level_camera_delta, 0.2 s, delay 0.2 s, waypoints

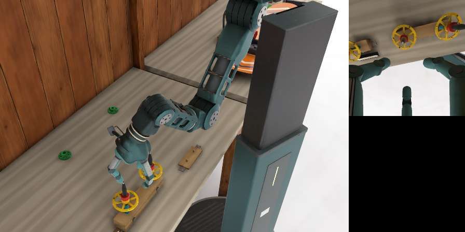R -103 802 701, -1 100 0, 96 1 29, 69, tips 0 -43 153, 37 21 152, -37 21 152. Base. Camera 1855, 1 63 77, 100 -1 0

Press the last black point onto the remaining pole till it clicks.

R508497497501497499502t500500500i501500500m499501500 B500500500
